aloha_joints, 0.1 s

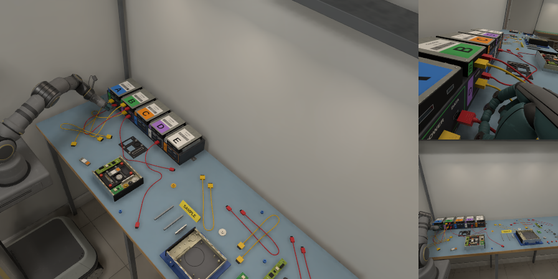R joints -11 66 34 66 95 -81 -4, 612 143 32, 60 -6 -80, -11 -99 -1, 0, tips 15 31 90, 18 42 92, 6 37 53. Torso joints 564. Base. Camera -26 -1078 1203, 54 45 -72, 71 -70 10
[-0.190, 1.151, 0.598, 1.157, 1.651, -1.409, -0.075, 0.00, 0.015, 0.031, 0.090, 0.018, 0.042, 0.092, 0.006, 0.037, 0.053, 0.564, 0.000, 0.000, 0.000]

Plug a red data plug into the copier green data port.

[-0.189, 1.145, 0.599, 1.170, 1.653, -1.411, -0.068, 0.00, 0.015, 0.035, 0.088, 0.017, 0.038, 0.089, 0.005, 0.037, 0.053, 0.564, 0.000, 0.000, 0.000]
